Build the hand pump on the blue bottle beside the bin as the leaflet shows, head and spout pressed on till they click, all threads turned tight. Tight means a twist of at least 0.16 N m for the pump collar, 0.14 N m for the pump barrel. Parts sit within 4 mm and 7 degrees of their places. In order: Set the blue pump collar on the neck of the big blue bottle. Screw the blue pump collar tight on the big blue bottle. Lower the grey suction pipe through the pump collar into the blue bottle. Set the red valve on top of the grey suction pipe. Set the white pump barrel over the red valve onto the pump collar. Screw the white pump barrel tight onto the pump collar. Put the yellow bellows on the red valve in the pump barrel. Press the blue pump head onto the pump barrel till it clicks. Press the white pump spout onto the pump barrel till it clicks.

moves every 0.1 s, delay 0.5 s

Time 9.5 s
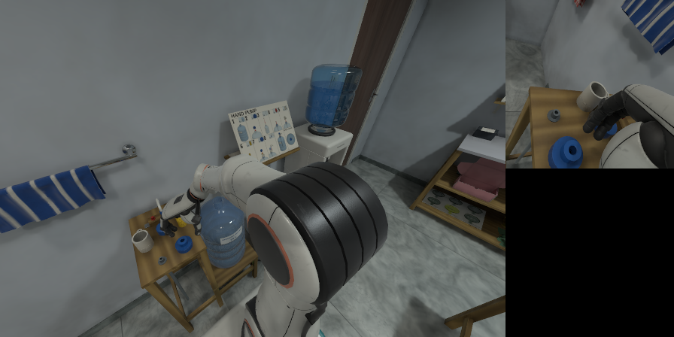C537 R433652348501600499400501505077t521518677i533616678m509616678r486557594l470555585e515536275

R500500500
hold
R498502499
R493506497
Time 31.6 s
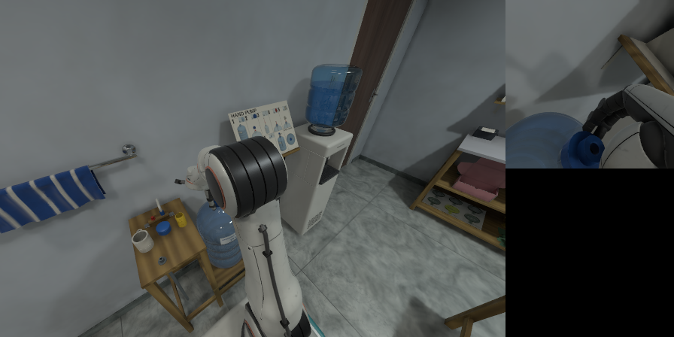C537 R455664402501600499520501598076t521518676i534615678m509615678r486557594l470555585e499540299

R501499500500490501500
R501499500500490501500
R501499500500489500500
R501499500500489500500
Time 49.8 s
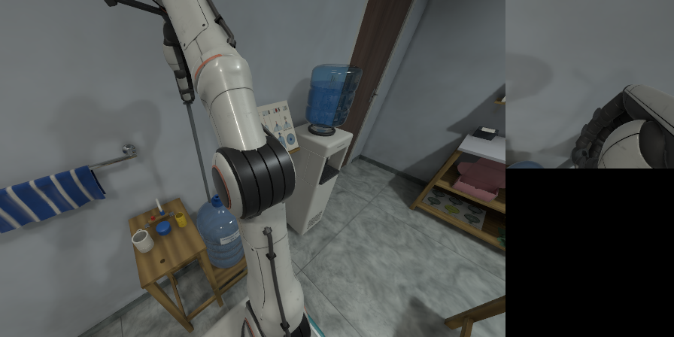C537 R450534395500600499474501596005t522552677i534582679m509576678r485561579l469559572e501540300

hold
hold
hold
hold
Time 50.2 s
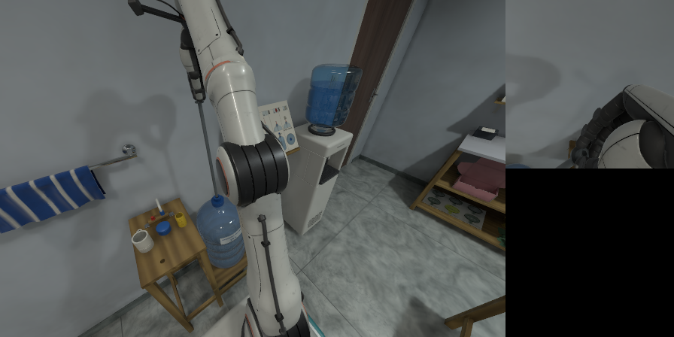C537 R455536404500600499474501597005t522552677i534582679m509576678r485561579l469559572e501542305

R501499498
hold
hold
hold
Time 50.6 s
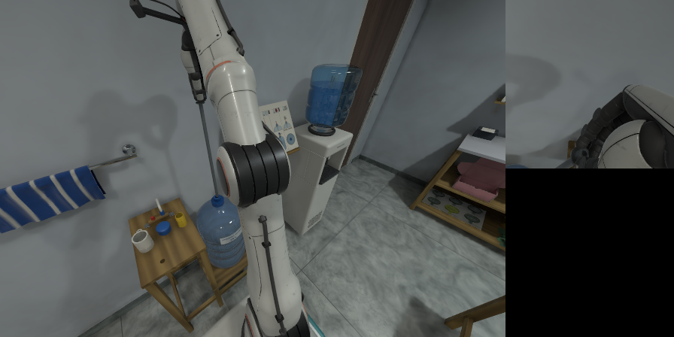C537 R455536405500600500474500597005t522552677i534582679m509576678r485561579l469559572e501541305

hold
R500499500
R500500502
R500502504
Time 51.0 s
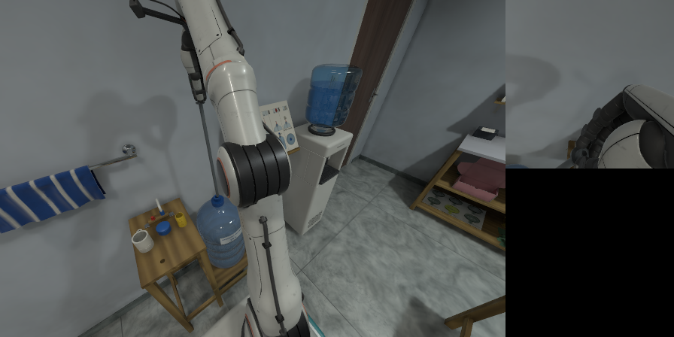C537 R455536404500600500474500597005t522552677i534582679m509576678r485561579l469559572e501541304

R501503505
R500503505
R500502504
R500502503
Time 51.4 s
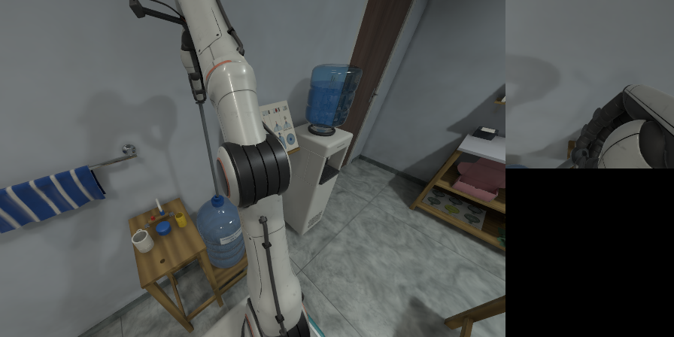C537 R455536405500600500474500597005t522552677i534582679m509576678r485561579l469559572e501541305

R501501502
R501500501
hold
R500499500
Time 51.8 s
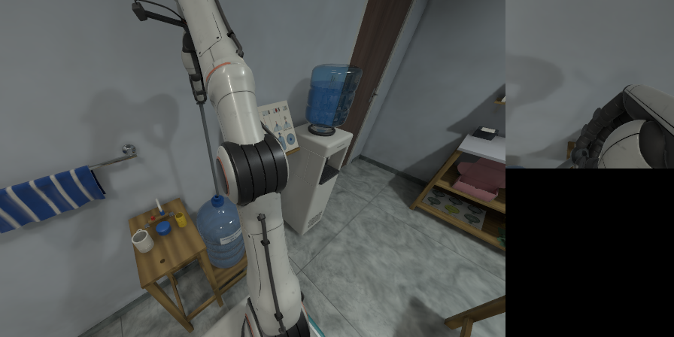C537 R455538407500600500474500597005t522552677i534582679m509576678r485561579l469559572e500542306

hold
hold
hold
R501499500
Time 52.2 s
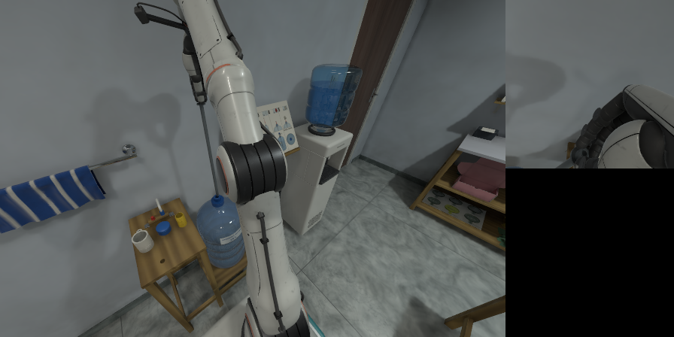C537 R455539408500600500474500597005t522552677i534582679m509576678r485561579l469559572e500542307

hold
R501499501
R501499501
R500500501
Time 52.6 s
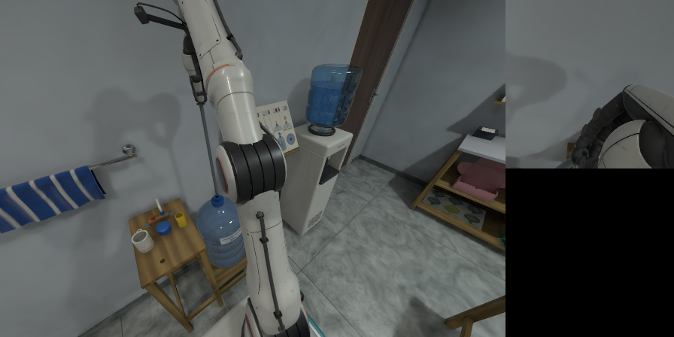C537 R454539408500600500474500597005t522552677i534582679m509576678r485561579l469559572e500543307

hold
R500500500
hold
hold
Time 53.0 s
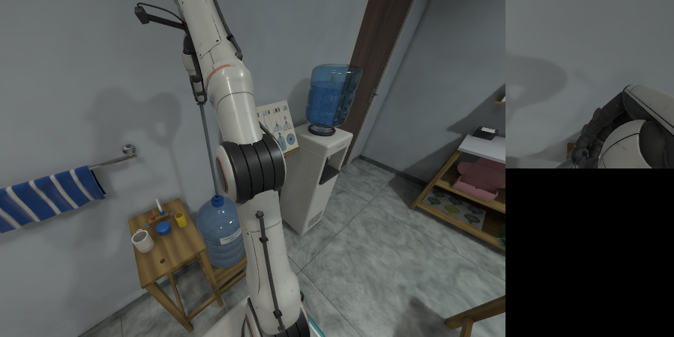C537 R454538409500600500474500597005t522552677i534582679m509576678r485561579l469559572e500543308

hold
R502498500
R503499501
R504499502
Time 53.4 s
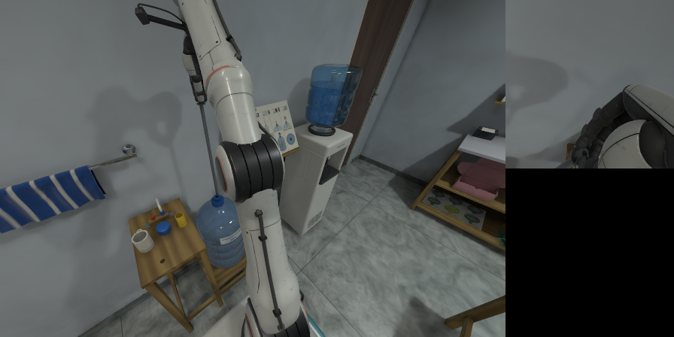C537 R454539410500600500474500597005t522552677i534582679m509576678r485561579l469559572e499543309

R504499503
R505499503
R505500503
R504499502
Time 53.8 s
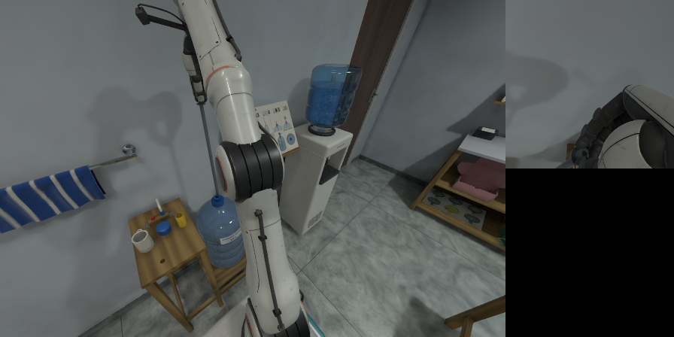C537 R454539410500600500474500597005t522552677i534582679m509576678r485561579l469559572e499543309

R503499502
hold
hold
hold
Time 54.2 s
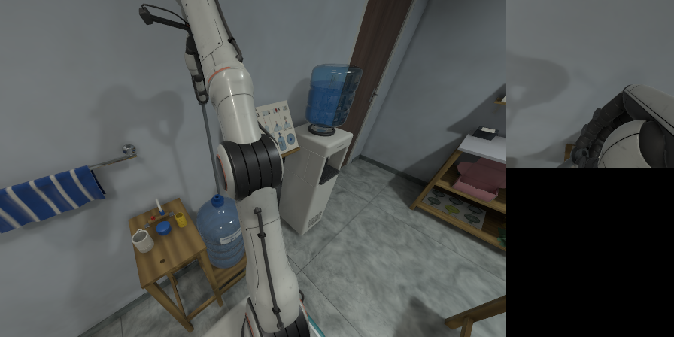C537 R456539411500600500474500597005t522552677i534582679m509576678r485561579l469559572e499544311

hold
hold
R500499500
hold
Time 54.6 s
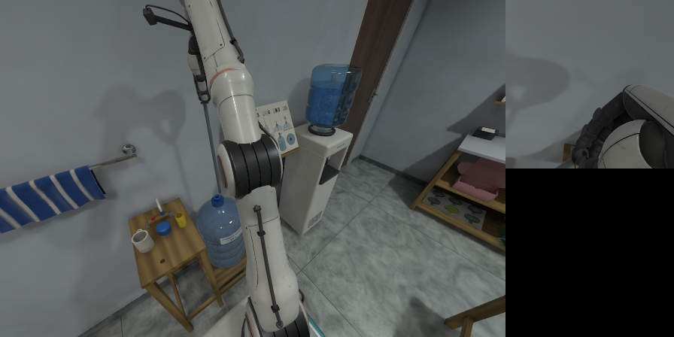C537 R457539413500600500474500597005t522552677i534582679m509576678r485561579l469559572e499545312

hold
R501500500
hold
hold
hold
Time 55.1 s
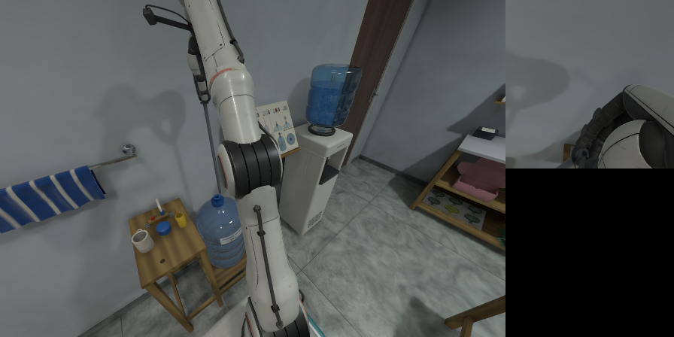C537 R457539413500600500474500597005t522552677i534582679m509576678r485561579l469559572e499545312

hold
hold
R501499500
hold
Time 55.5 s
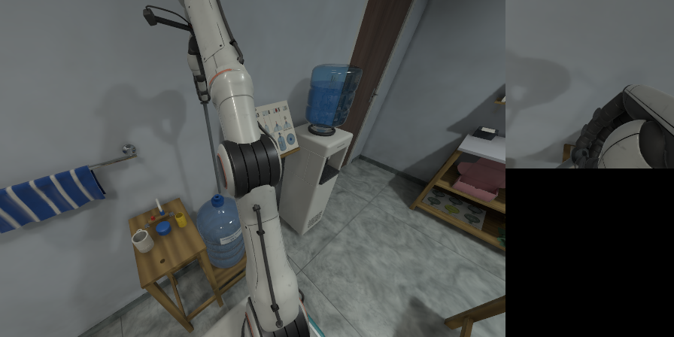C537 R456539413500600500474500597005t522552677i534582679m509576678r485561579l469559572e499545313

R501499500
R501499500
hold
R501500500
hold
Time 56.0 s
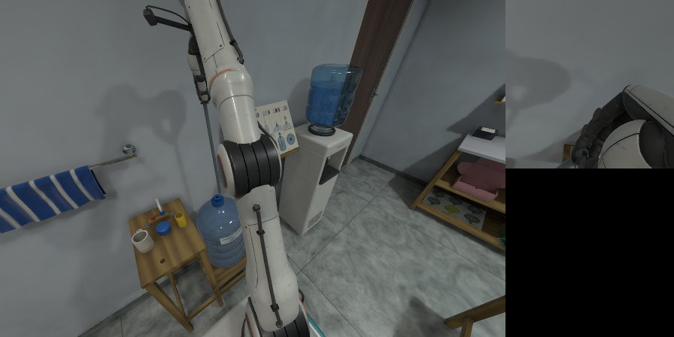C537 R456539413500600500474500597005t522552677i534582679m509576678r485561579l469559572e499545313

hold
hold
hold
R500499499
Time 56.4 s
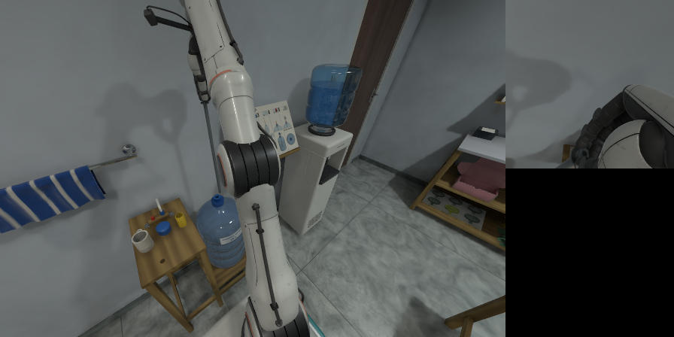C537 R457539414500600500474500597005t522552677i534582679m509576678r485561579l469559572e499546314

hold
R500499500
hold
R501499500
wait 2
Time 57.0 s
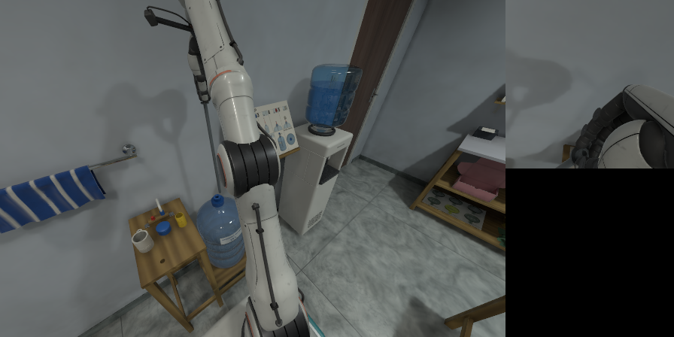C537 R456539414500600500474500597005t522552677i534582679m509576678r485561579l469559572e499546314

hold
Rt503511496
R501499500
hold
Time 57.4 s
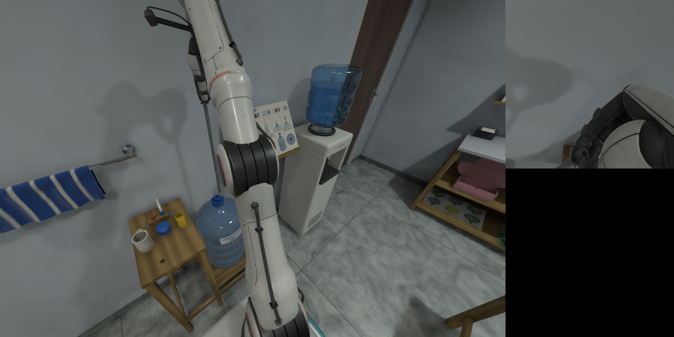C537 R456539414500600500474500597005t522552677i534582679m509576678r485561579l469559572e498546315

hold
R501500500
hold
hold
R501499499
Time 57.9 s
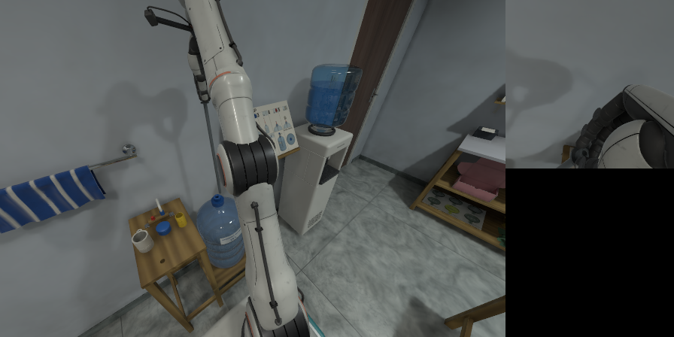C537 R456539415500600500474500597005t522552676i534582679m509576678r485561579l469559572e498546315

hold
hold
R501499500
R501499502
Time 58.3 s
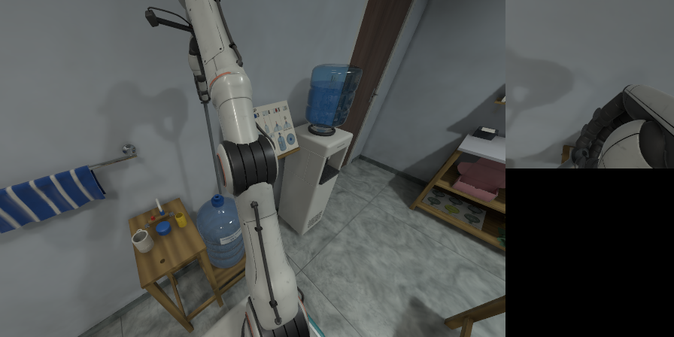C537 R456539415500600500474500597005t522552676i534582679m509576678r485561579l469559572e498547315

R501499503
R501499503
R501499504
R502500504
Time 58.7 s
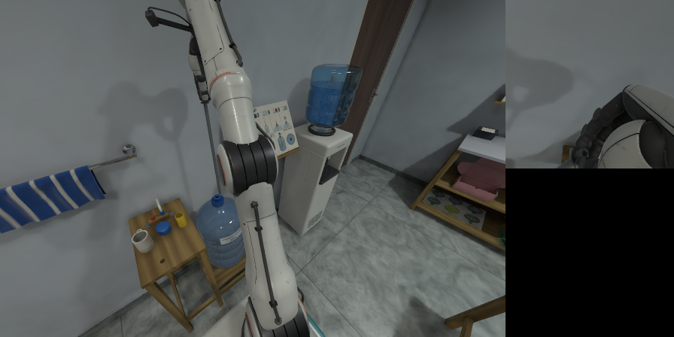C537 R456539415500600500474500597005t522552676i534582679m509576678r485561579l469559572e498547316

R502500503
R501499501
R501499500
hold
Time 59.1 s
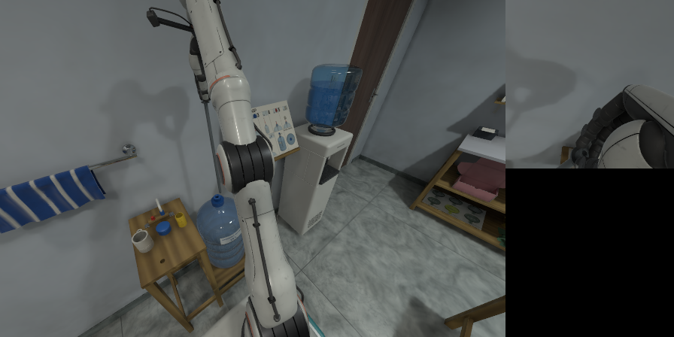C537 R456539417500600500474500597005t522552676i534582679m509576678r485561579l469559572e497548319

R501499499
hold
hold
R500499498
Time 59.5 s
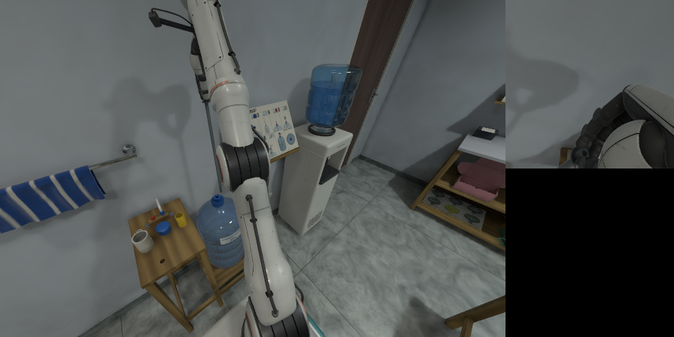C537 R457539419500600500474500597005t522552676i534582679m509576678r485561579l469559572e496552324

R500499497
R498499496
R497499494
R495499494
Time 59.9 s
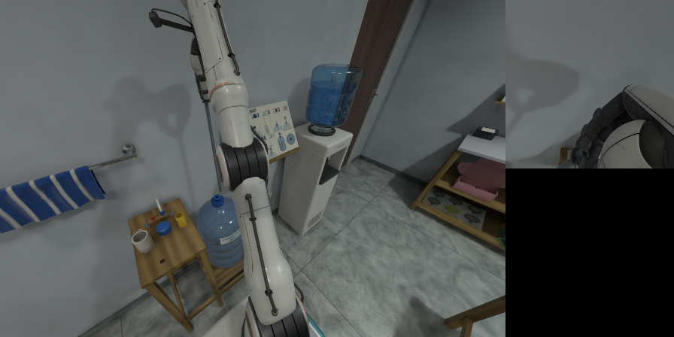C537 R457539419500600500474500597005t522552676i534582679m509576678r485561579l469559572e495552324

R495499493
R494499494
R495499494
R497499496
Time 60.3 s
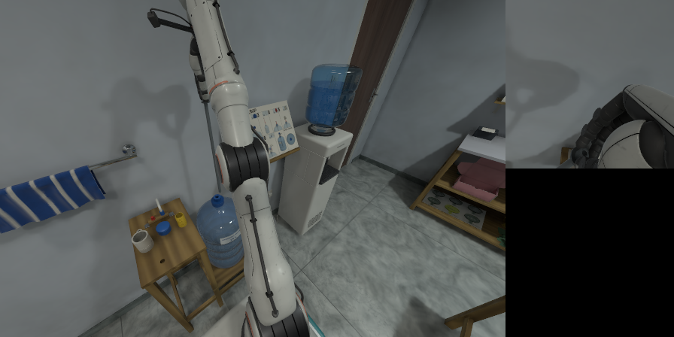C537 R456540418500600500474500597005t522552676i534582679m509576678r485561579l469559572e496552323

R499499497
R500499498
hold
hold
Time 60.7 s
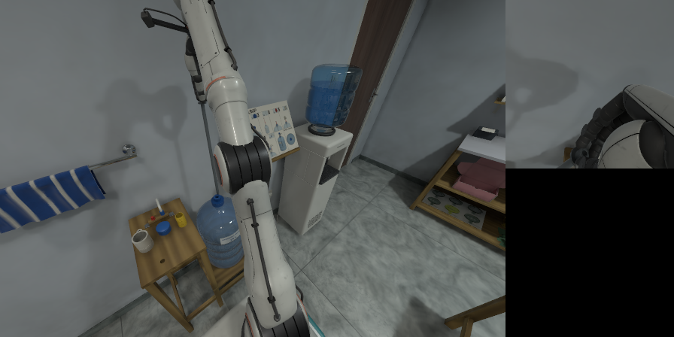C537 R453540415500600500474500597005t522552676i534582679m509576678r485561579l469559572e496548318

Rt502510497
hold
R502499499
R503499500
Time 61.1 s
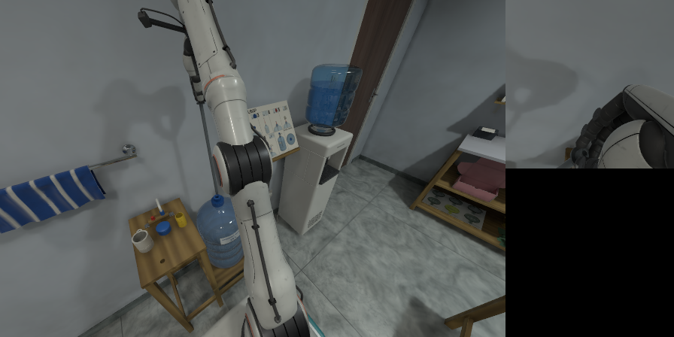C537 R452540415500600500474500597005t522552676i534582679m509576678r485561579l469559572e496548317

R504499501
R506499502
R507499502
R508498503
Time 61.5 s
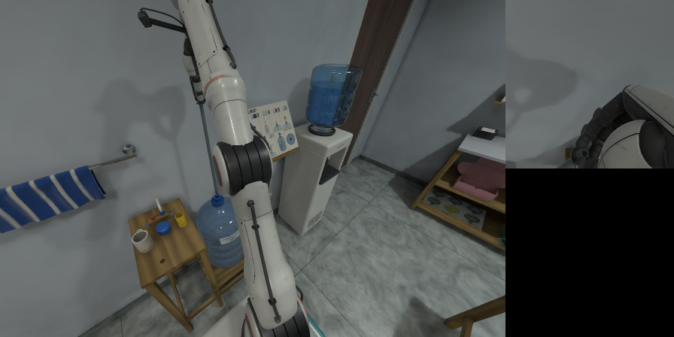C537 R452540415500600500474500597005t522552676i534582679m509576678r485561579l469559572e496548317

R508498503
R506499503
R505499501
hold
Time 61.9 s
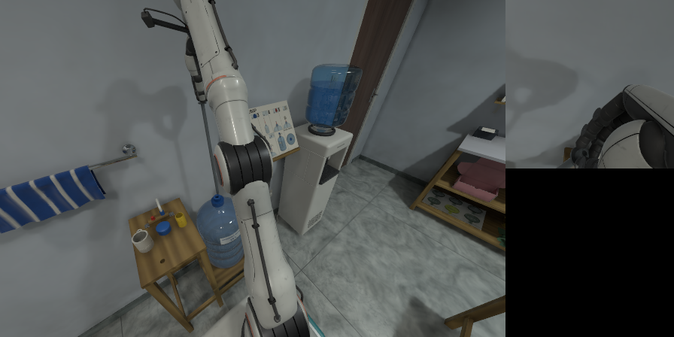C537 R454540416500600500474500597005t522552676i534582679m509576678r485561579l469559572e497548318

R502498499
hold
hold
hold
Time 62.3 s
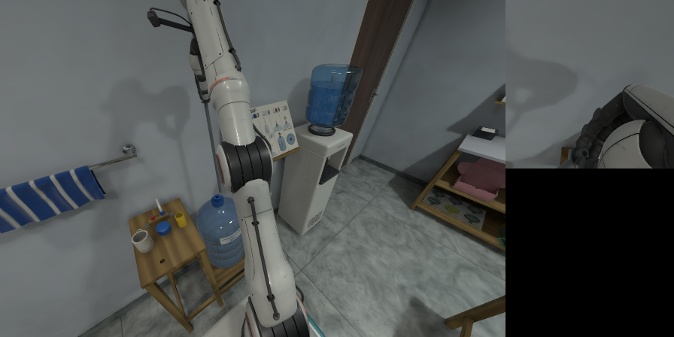C537 R457539418500600500474500597005t522552676i534582679m509576678r485561579l469559572e497550320

R501500499
R502502499
R502502499
R501502498
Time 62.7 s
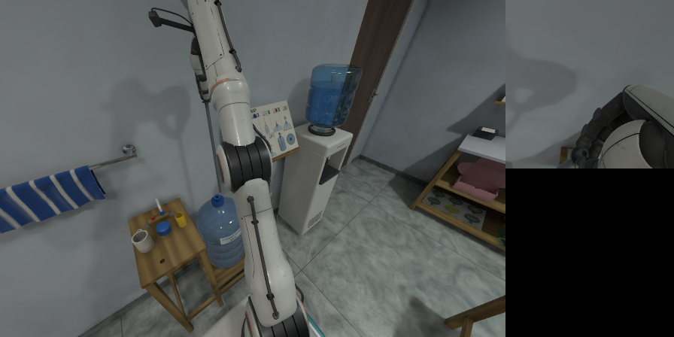C537 R457539418500600500474500597005t522552676i534582679m509576678r485561579l469559572e497550321

R500502499
R501502499
R501502499
hold
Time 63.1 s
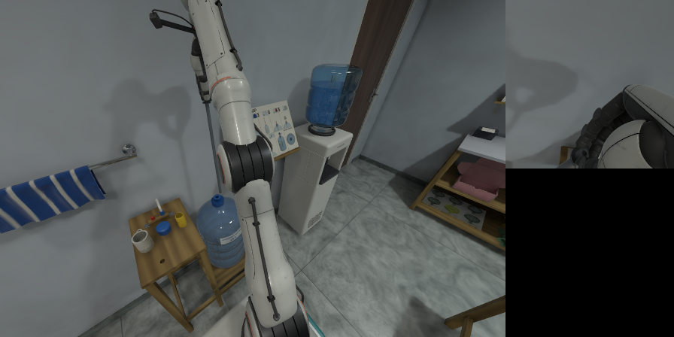C537 R457540418500600500474500597005t522552676i534582679m509576678r485561579l469559572e497549320

hold
hold
R501498499
R501496499
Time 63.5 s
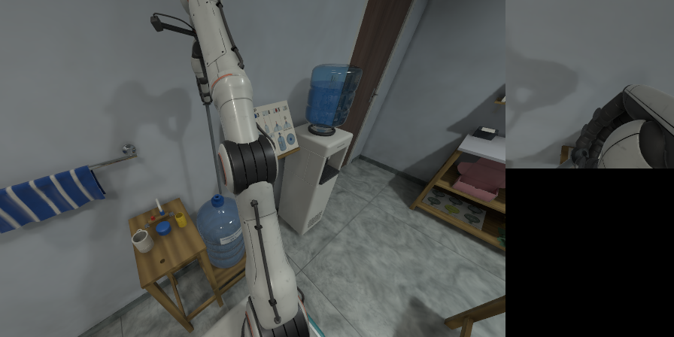C537 R457542418500600500474500597005t522552676i534582679m509576678r485561579l469559572e499547317

R501495499
R501494499
R501494499
R501495499
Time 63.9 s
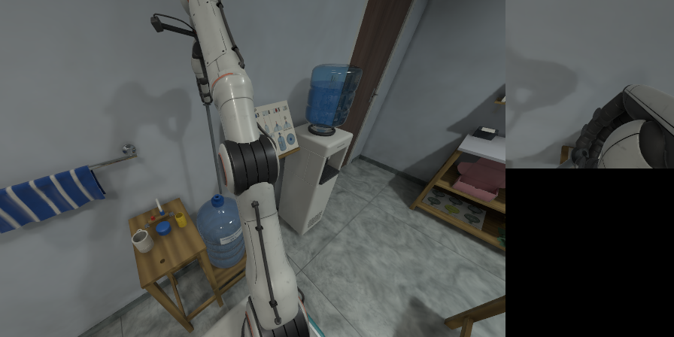C537 R457541418500600500474500597005t522552676i534582679m509576678r485561579l469559572e499547316

R501496498
hold
R500499498
hold
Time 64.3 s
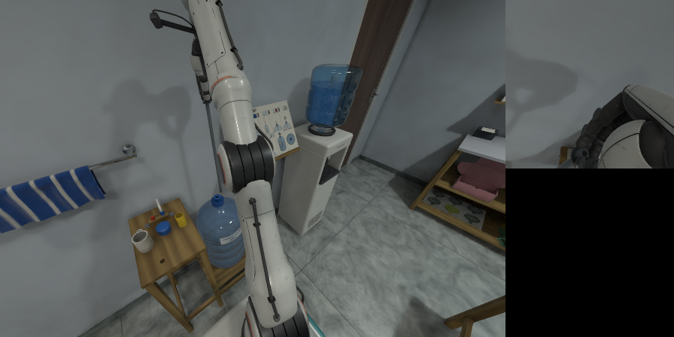C537 R457540418500600500474500597005t522552676i534582679m509576678r485561579l469559572e498549319

R501499499
hold
hold
R500499497
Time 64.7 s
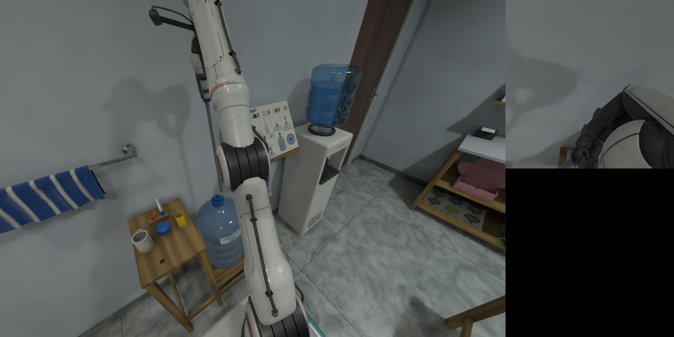C537 R457538418500600500474500597005t522552676i534582679m509576678r485561579l469559572e496552324

R500499495
R499499493
R498499491
R496499490
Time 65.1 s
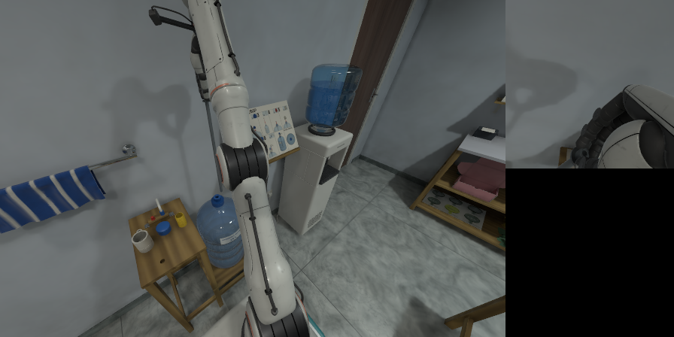C537 R457538418500600500474500597005t522552676i534582679m509576678r485561579l469559572e495553325

R496499489
R497499488
R497500489
R498499492
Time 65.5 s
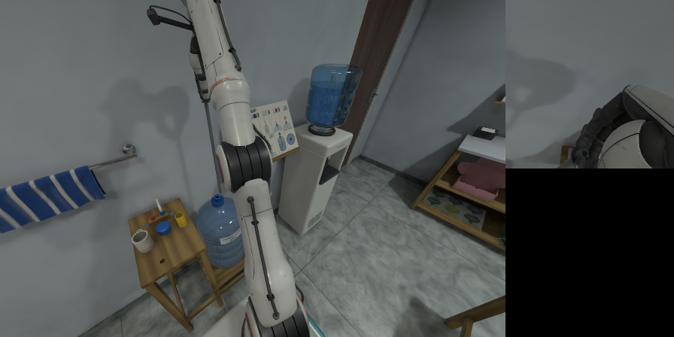C537 R457539416500600500474500597005t522552676i534582679m509576678r485561579l469559572e497550321

R499499495
hold
hold
hold
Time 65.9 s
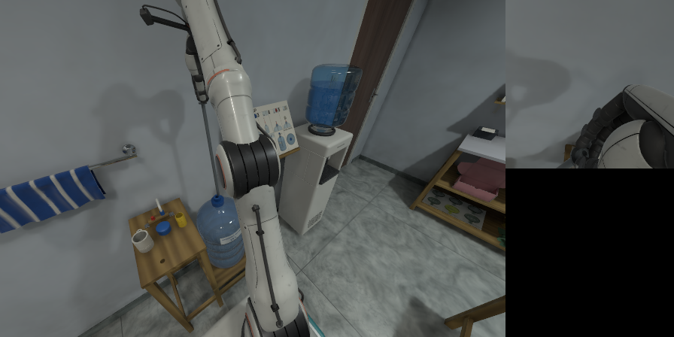C537 R455539412500600500474500597005t522552676i534582679m509576678r485561579l469559572e499545313

hold
hold
Rt502509498
R501499500
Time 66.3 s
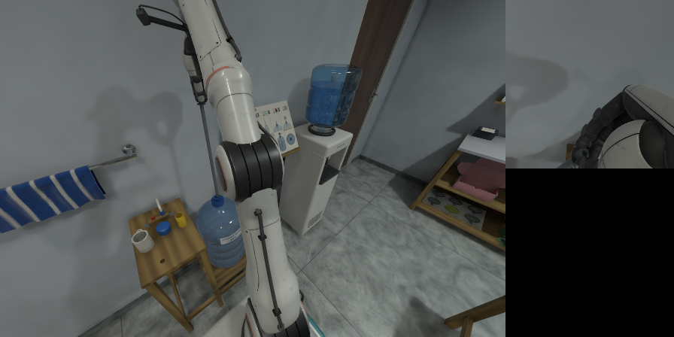C537 R454539410500600500474500597005t522552676i534582679m509576678r485561579l469559572e499543309

hold
R501498500
R500498500
hold
